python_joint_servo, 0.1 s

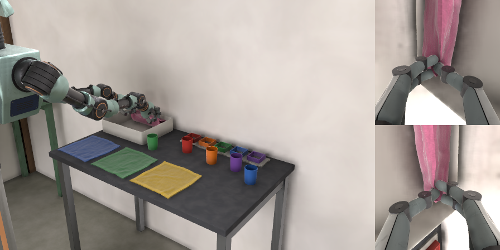R joints 47 -11 37 -6 -37 5, 802 -95 80, 72 13 -68, 68 0 73, 0, tips 0 -5 143, 12 5 148, -12 11 143. L joints 48 -12 36 -8 -37 7, 801 87 79, 72 -13 -68, -69 -1 -73, 0, tips 0 2 144, 12 -7 148, -12 -13 143. Torso joints 742. Base. Camera -639 -1422 844, 73 56 -38, 61 -79 -1
right.servo_j([0.828, -0.192, 0.641, -0.104, -0.651, 0.082])
right.gripper.move(0.000)
right.move_thumb(0.000, -0.005, 0.143)
right.move_index(0.012, 0.005, 0.148)
right.move_middle(-0.012, 0.011, 0.143)
left.servo_j([0.836, -0.206, 0.623, -0.133, -0.646, 0.119])
left.gripper.move(0.000)
left.move_thumb(0.000, 0.002, 0.144)
left.move_index(0.012, -0.007, 0.148)
left.move_middle(-0.012, -0.013, 0.143)
torso.move(0.742)
base.move(0.000, 0.000, 0.000)

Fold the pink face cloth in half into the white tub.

right.servo_j([0.800, -0.198, 0.674, -0.124, -0.701, 0.101])
right.move_thumb(0.000, 0.020, 0.127)
right.move_index(0.012, -0.023, 0.132)
right.move_middle(-0.012, -0.001, 0.138)
left.servo_j([0.802, -0.209, 0.667, -0.136, -0.702, 0.113])
left.move_thumb(0.000, -0.025, 0.125)
left.move_index(0.012, 0.022, 0.132)
left.move_middle(-0.012, -0.003, 0.139)
